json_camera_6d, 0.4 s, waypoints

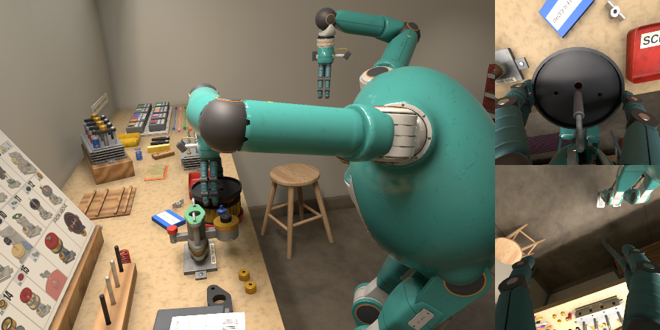R 275 -265 1405, 7 93 37, -26 38 -89, 126, tips 0 -75 146, 12 74 147, -12 74 147. L -84 56 1040, 8 92 39, 10 -40 91, 126, tips 0 74 145, 12 -70 147, -12 -71 147. Base. Camera 1374, -6 -93 -37
{"right": {"position": [0.275, -0.265, 1.405], "rotation": [0.962, 0.040, -0.269, -0.264, 0.376, -0.888], "gripper": 0.126, "thumb": [0.000, -0.075, 0.146], "index": [0.012, 0.074, 0.147], "middle": [-0.012, 0.074, 0.147]}, "left": {"position": [-0.084, 0.056, 1.040], "rotation": [-0.991, 0.037, 0.127, 0.102, -0.399, 0.911], "gripper": 0.126, "thumb": [0.000, 0.074, 0.145], "index": [0.012, -0.070, 0.147], "middle": [-0.012, -0.071, 0.147]}, "base": [0.000, 0.000, 0.000]}

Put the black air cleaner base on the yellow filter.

{"right": {"position": [0.275, -0.265, 1.405], "rotation": [0.962, 0.041, -0.269, -0.264, 0.376, -0.888], "gripper": 0.126, "thumb": [0.000, -0.075, 0.146], "index": [0.012, 0.074, 0.147], "middle": [-0.012, 0.074, 0.147]}, "left": {"position": [-0.084, 0.073, 1.047], "rotation": [-0.991, 0.037, 0.128, 0.103, -0.400, 0.911], "gripper": 0.113, "thumb": [0.000, 0.053, 0.151], "index": [0.012, -0.051, 0.151], "middle": [-0.012, -0.053, 0.150]}, "base": [0.000, 0.000, 0.000]}
